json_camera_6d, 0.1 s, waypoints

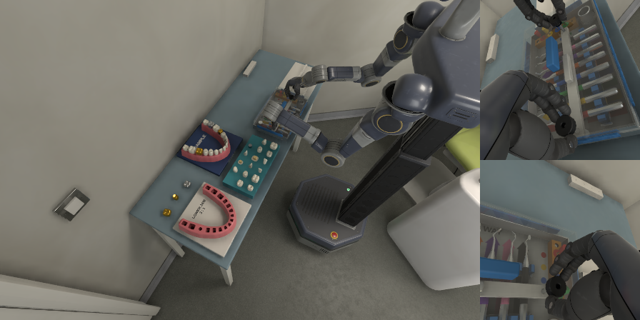R 274 -339 1341, 0 54 84, -61 -67 43, 24, tips 13 27 124, 24 66 125, 6 67 125, -10 42 56, -23 42 51. L 169 -174 1237, 1 54 84, -21 82 -53, 23, tips 17 -27 125, 24 -65 126, 6 -65 125, -10 -42 56, -22 -42 51. Base. Camera 1025, 0 -54 -84
{"right": {"position": [0.274, -0.339, 1.341], "rotation": [-0.796, 0.511, -0.325, -0.605, -0.672, 0.427], "gripper": 0.024, "thumb": [0.013, 0.027, 0.124], "index": [0.024, 0.066, 0.125], "middle": [0.006, 0.067, 0.125], "ring": [-0.010, 0.042, 0.056], "little": [-0.023, 0.042, 0.051]}, "left": {"position": [0.169, -0.174, 1.237], "rotation": [0.977, 0.173, -0.125, -0.213, 0.822, -0.528], "gripper": 0.023, "thumb": [0.017, -0.027, 0.125], "index": [0.024, -0.065, 0.126], "middle": [0.006, -0.065, 0.125], "ring": [-0.010, -0.042, 0.056], "little": [-0.022, -0.042, 0.051]}, "base": [0.000, 0.000, 0.000]}

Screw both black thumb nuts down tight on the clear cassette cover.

{"right": {"position": [0.275, -0.338, 1.341], "rotation": [-0.270, 0.811, -0.520, -0.963, -0.229, 0.142], "gripper": 0.031, "thumb": [0.014, 0.023, 0.124], "index": [0.024, 0.069, 0.126], "middle": [0.006, 0.070, 0.125], "ring": [-0.010, 0.041, 0.060], "little": [-0.021, 0.039, 0.054]}, "left": {"position": [0.170, -0.173, 1.236], "rotation": [0.912, -0.346, 0.221, 0.410, 0.766, -0.495], "gripper": 0.031, "thumb": [0.016, -0.023, 0.125], "index": [0.024, -0.070, 0.126], "middle": [0.005, -0.068, 0.125], "ring": [-0.010, -0.041, 0.060], "little": [-0.022, -0.041, 0.054]}, "base": [0.000, 0.000, 0.000]}
